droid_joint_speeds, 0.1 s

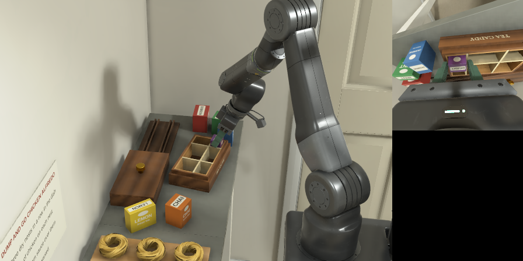R joints 50 39 92 32 32 -65, 401 -395 73, 43 -7 -90, 17 98 1, 47. Torso joints 511. Base. Camera 236 1139 1051, 13 -84 -52, -99 -16 0

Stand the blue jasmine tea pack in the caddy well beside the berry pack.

[0.00, -0.15, -0.06, -0.17, 0.19, 0.21, 0.51, 0.000, 0.000, 0.000, 0.00]
